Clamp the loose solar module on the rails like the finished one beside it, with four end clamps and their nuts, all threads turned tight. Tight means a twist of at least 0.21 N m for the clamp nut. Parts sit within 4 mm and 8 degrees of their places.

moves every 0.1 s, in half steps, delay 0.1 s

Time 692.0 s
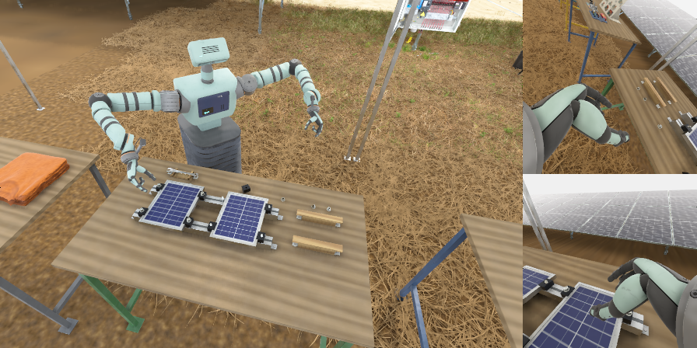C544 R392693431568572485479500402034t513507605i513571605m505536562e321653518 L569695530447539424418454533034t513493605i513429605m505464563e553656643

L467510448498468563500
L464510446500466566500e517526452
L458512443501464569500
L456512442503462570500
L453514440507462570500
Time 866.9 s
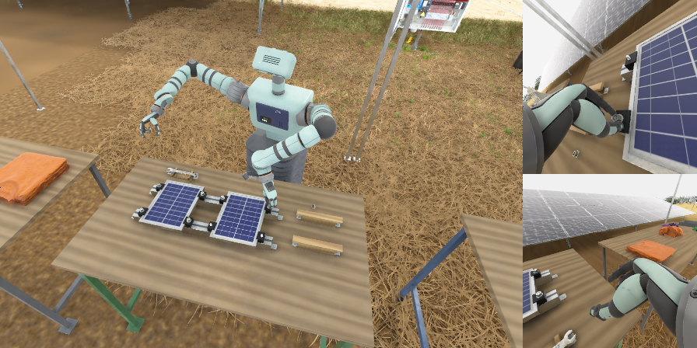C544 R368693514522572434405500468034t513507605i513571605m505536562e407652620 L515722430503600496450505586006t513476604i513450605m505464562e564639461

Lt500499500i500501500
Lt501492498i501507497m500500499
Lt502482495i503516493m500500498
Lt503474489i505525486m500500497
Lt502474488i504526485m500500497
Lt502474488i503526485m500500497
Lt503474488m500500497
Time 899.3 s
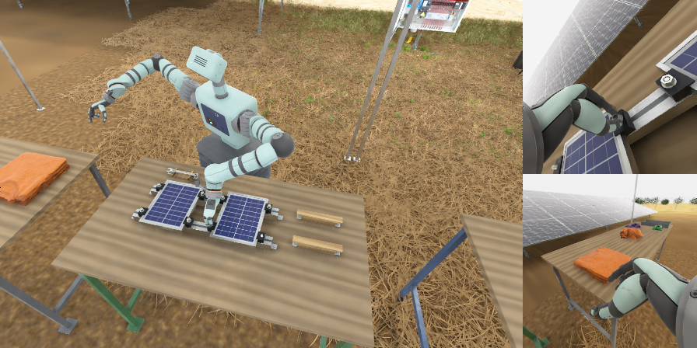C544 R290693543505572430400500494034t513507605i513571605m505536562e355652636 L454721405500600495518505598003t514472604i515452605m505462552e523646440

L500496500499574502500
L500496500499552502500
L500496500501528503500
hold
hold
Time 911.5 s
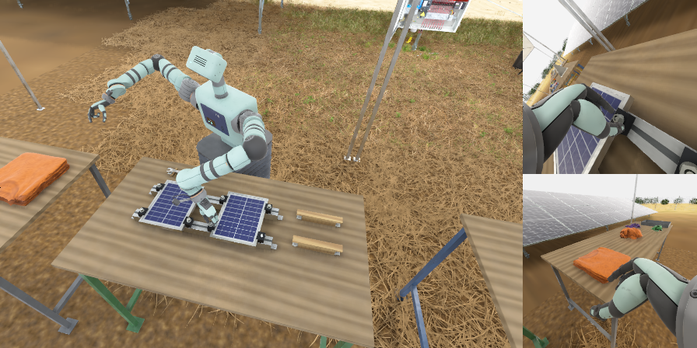C544 R290693543505572430400500494034t513507605i513571605m505536562e355652636 L454721405504600498413505549012t513478605i512443605m505464562e497646434

L502498501500402500500
L502498501500402500500
L502498501502400501500
L503498499502402501500
L503498499500402500500
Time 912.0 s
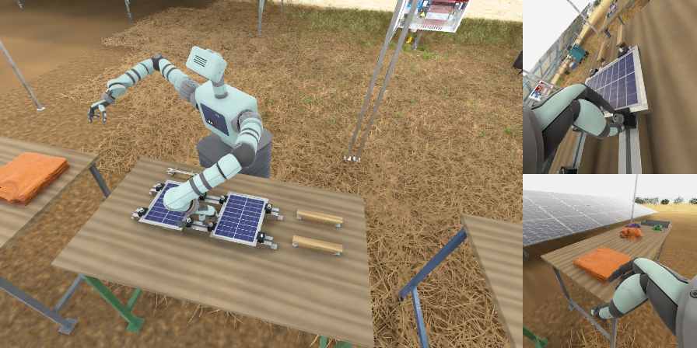C544 R290693543505572430400500494034t513507605i513571605m505536562e355652636 L454721406504600503414505448012t513478605i512443605m505464562e488655431

L502498501500402500500
L504498502500402500500
L504498500500400500500
L504498500500400500500
L504498500501402503500
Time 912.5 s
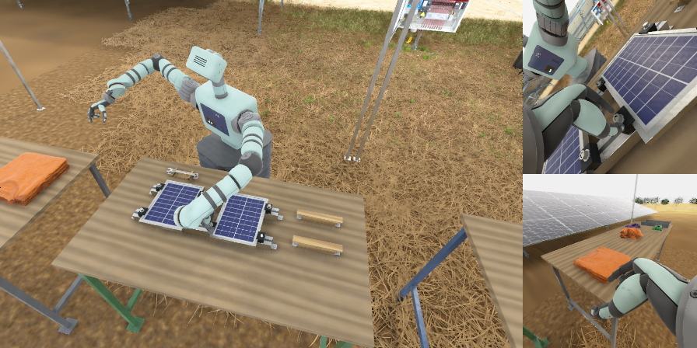C544 R290693543505572430400500494034t513507605i513571605m505536562e355652636 L454721406501600505482505402012t513478605i512443605m505464562e497663430

L504498500499400502500
L504498502499400502500
L502496501499400502500
L502496501499400502500
L501498503499404502500
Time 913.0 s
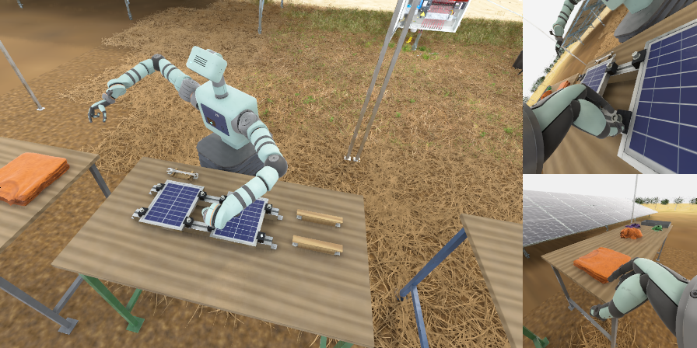C544 R290693543505572430400500494034t513507605i513571605m505536562e355652636 L454721405497600504569505428012t513478605i512443605m505464562e521666435

L500496504499424502500
L498496504499450502500
L499498502499476502500
hold
L502498501499500502500
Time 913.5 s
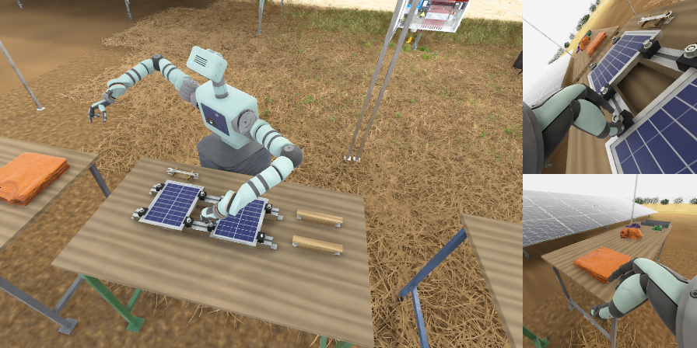C544 R290693543505572430400500494034t513507605i513571605m505536562e354652636 L454721405495600501598505481012t513478605i512443605m505464562e533661442

hold
hold
hold
L501498503500490500500t500494499i501504500
L502500501500482500500
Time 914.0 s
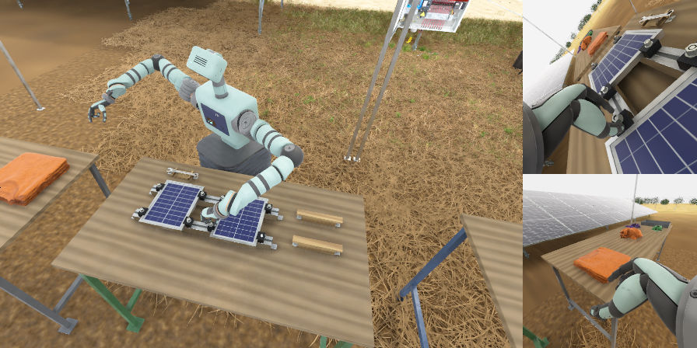C544 R290693543505572430400500494034t513507605i513571605m505536562e355652636 L454721405494600501598506481012t513478605i512443605m505464562e534661442

L502498501500488500500t500495500i500504500
L502496501500496500500t500497500i500504500
Lt500499500i500504500
L502498501500502500500t500502500i500504500
L501498503500520500500i500504500
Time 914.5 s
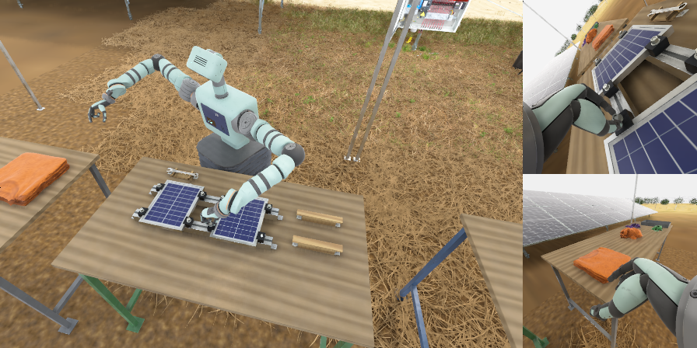C544 R290693543505572430400500494034t513507605i513571605m505536562e355652636 L454721405494600501599506488004t513473604i513449605m505464562e535660443

L501498503500542500500t500497499i500502499
L502498501498566499500t500491498i501507498m500500499
L502498501498586499500t501486496i502512495m500500497
L502498501500596500500t501486495i503514494
L501498503500596500500i503515494m500500497
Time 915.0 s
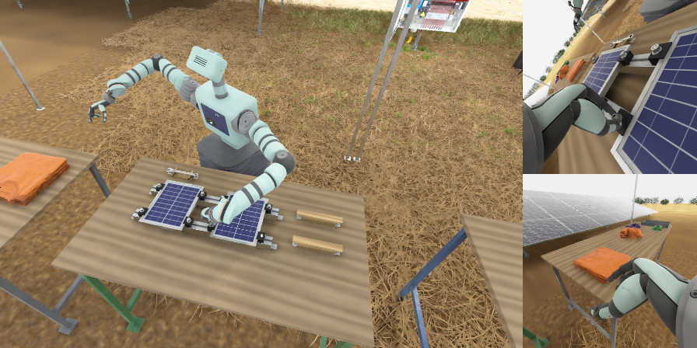C544 R290693543505572430400500494034t513507605i513571605m505536562e355652636 L454722405496600503578505437002t513471604i513450605m505464560e526666437

L501496503500596500500m500500497
L501496503500596500500
L500496504498596499500m500500497
L503496504498596499500
L503496504498596499500
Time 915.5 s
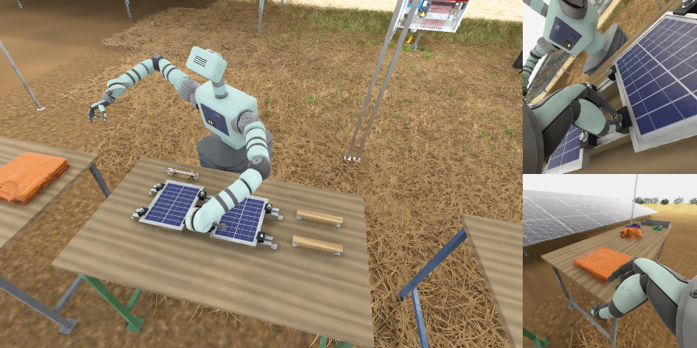C544 R290693543505572430400500494034t513507605i513571605m505536562e355652636 L454722405499600505498505400002t513471604i515451605m505463556e503667430

L503496504498598499500t502486496i501513495m500500498
L503496504498598499500
L504496502498596499500
L504498502498596499500m500499499
L504498502498598499500
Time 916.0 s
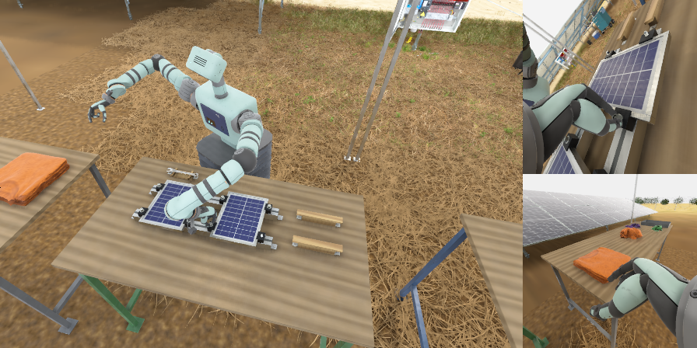C544 R290693543505572430400500494034t513507605i513571605m505536562e355652636 L454722405503600503420505440002t514471604i513451605m505463554e489658431

L504496502498596499500
L504498502500596500500
L504498502500596500500
L504498502500594500500
L504498500500594500500
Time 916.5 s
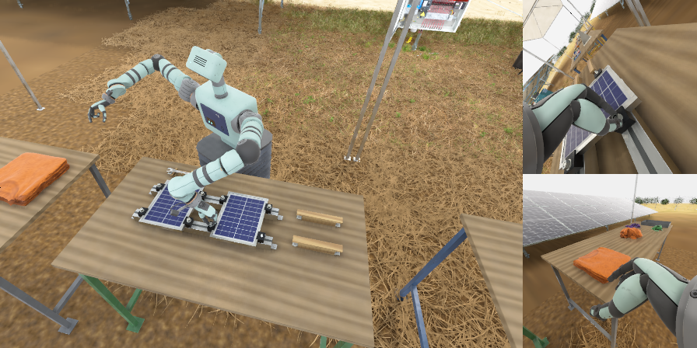C544 R290693543505572430400500494034t513507605i513571605m505536562e355652636 L454722405505600499404505528002t514471604i513451605m505462553e492649433

L504496500500594500500
L504498500499594502500
L504498500499594502500
L504498500500594500500
L503498499500592500500
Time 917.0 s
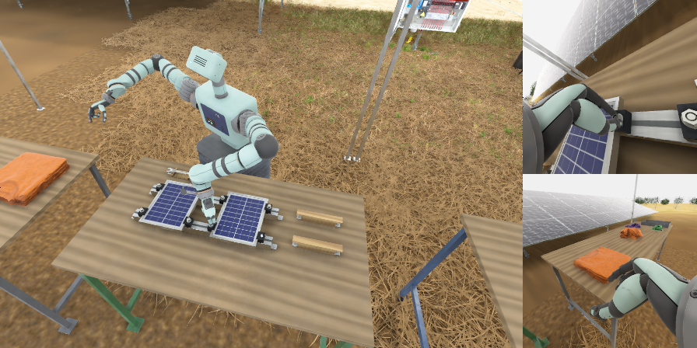C544 R290693543505572430400500494034t513507605i513571605m505536562e355652636 L454722405502600495471505596002t514471604i513451605m505462553e513645437

L503498499501574503500
L504498500501552503500
L503496499500528500500
hold
hold
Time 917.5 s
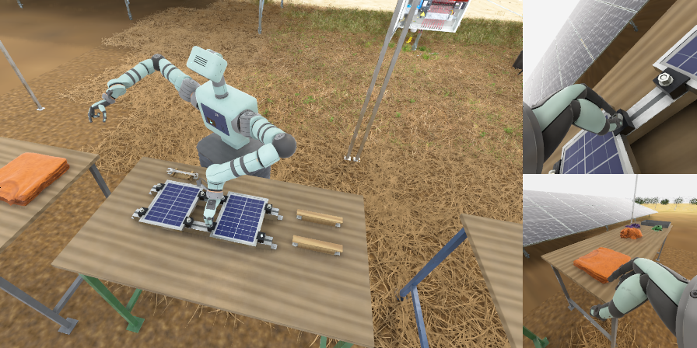C544 R290693543505572430400500494034t513507605i513571605m505536562e355652636 L454722405500600495514505599002t514471604i513451605m505462553e525647441

hold
Lt499486495m500500499
hold
L503498499
hold
hold
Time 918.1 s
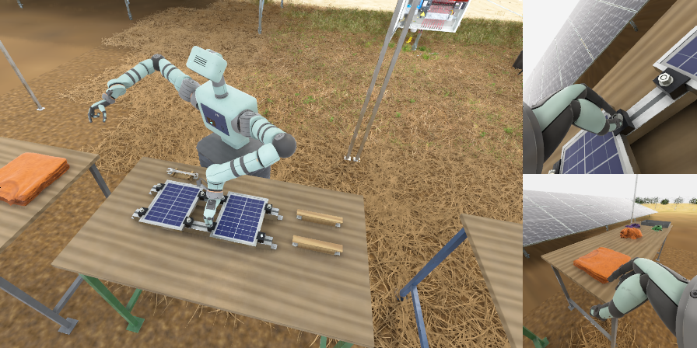C544 R290693543505572430400500494034t513507605i513571605m505536562e355652636 L454722405500600495513505599002t514471604i513451605m505462552e525647441

Lt500493498i501507498
L503496499t501500500i500501500
Lt500501500i500499500
Lt500501500i500498500
Lt500501500i500498500
Lt500502500i500497500
Lt499505500i499496500m500501504
Li500496500
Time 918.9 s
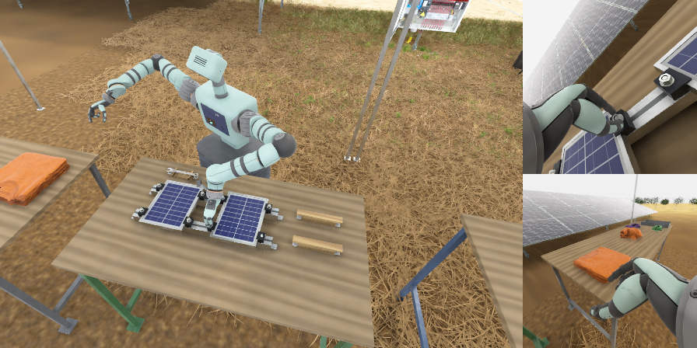C544 R290693543505572430400500494034t513507605i513571605m505536562e355652636 L454722405500600495513505599008t514476605i513447605m505463553e525647441

Lt499503500m500501506
Li500498500
L502496501500494500500
L502496501500480500500m500500502
L502496501499454502500m500500502
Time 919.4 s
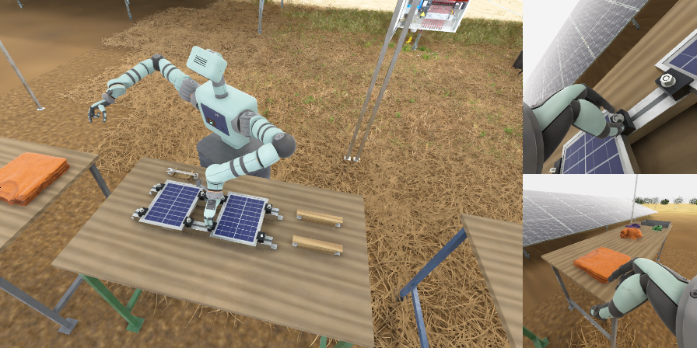C544 R290693543505572430400500494034t513507605i513571605m505536562e355652636 L454721405500600495509505599012t513479605i513443605m505464559e525647440

L502496501500422500500t500499500
L501498503500404500500m500500502
L499498502500398500500
L499496502501396498500
L501496503501396498500m500499501
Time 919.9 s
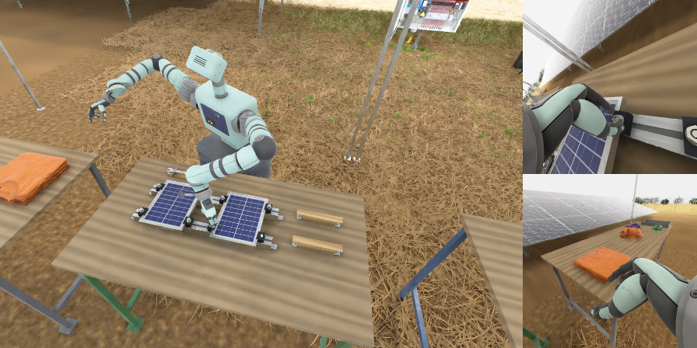C544 R290693543505572430400500494034t513507605i513571605m505536562e354652636 L454721405502600496435504576012t513478605i513443605m505464561e507646435

L501498503500398500500
L502498501500398500500
L502498501500398500500
L502498501500398500500
L502498501500400500500
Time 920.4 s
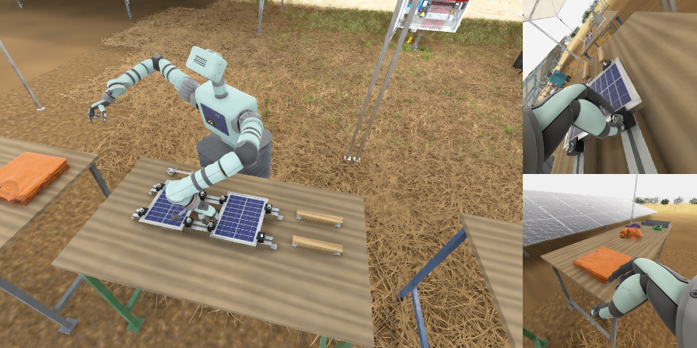C544 R290693543505572430400500494034t513507605i513571605m505536562e355652636 L454721405504600501402505478012t513478605i513443605m505463562e489652432

L502498501502400501500
L503498499502398501500
L503498499500398500500
L504498500500400500500
L504498500500400500500
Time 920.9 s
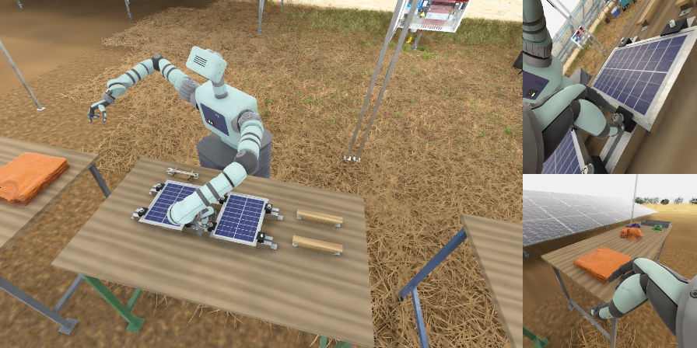C544 R290693543505572430400500494034t513507605i513571605m505536562e355652636 L454721405502600504454505411012t513478605i513443605m505463562e491660430

L504498500500398500500
L504498502500398500500
L504498502499398502500
L504498502499398502500
L502496501501412503500
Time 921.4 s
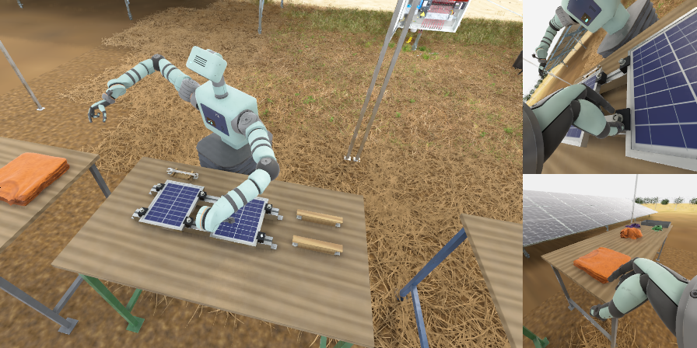C544 R290693543505572430400500494034t513507605i513571605m505536562e355652636 L454722405498600504547505412012t513478605i513443605m505463562e511669432

L502496501501436503500
L499498502499462502500
L499498502
hold
hold
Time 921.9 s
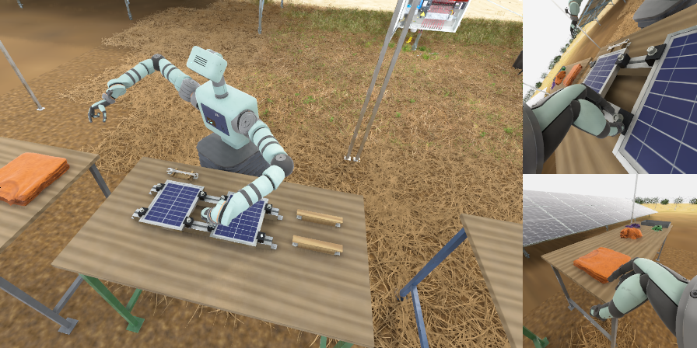C544 R290693543505572430400500494034t513507605i513571605m505536562e355652636 L454721405496600503579505439012t513478605i513443605m505463562e524668436

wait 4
L501498503
hold
hold
L501498503500490500500t500496500i500502500
L500500504500482500500t500494500i500505500
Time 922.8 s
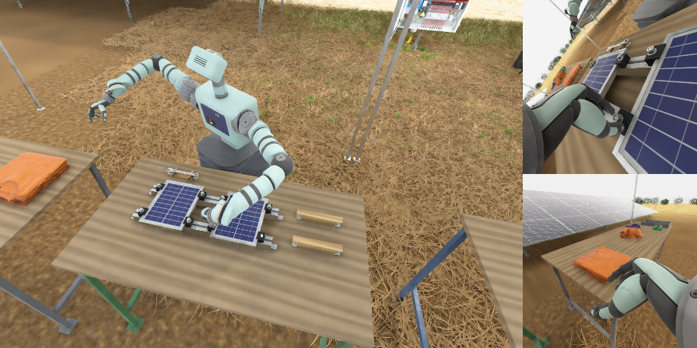C544 R290693543505572430400500494034t513507605i513571605m505536562e355652636 L454722405496600503581506441011t513477605i513443605m505463562e525668437

L501498503498488499500
L501498503500496500500t499494500i500505500
Lt500500499i501505500
L501498503500502500500t500500499i501505500
L499496502500520500500i500505500
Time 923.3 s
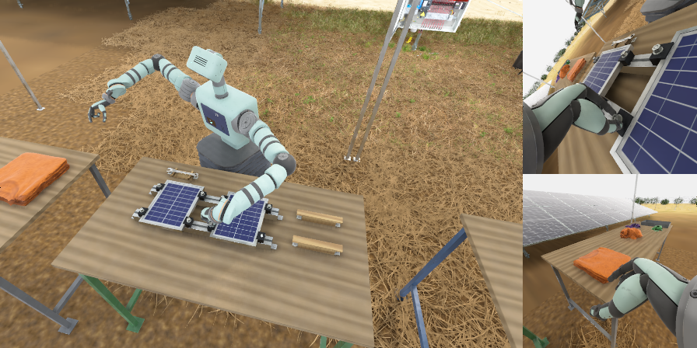C544 R290693543505572430400500494034t513507605i513571605m505536562e355652636 L454722405496600503584505445005t513474605i513450606m505463562e527667437

L500496500500542500500t500495499i500503499
L502498501498566499500t501489497i501507497m500500499
L501500503498584499500t501484495i502512494m500500497
L501498503500594500500t501484495i503515494
L501496503500596500500m500500497
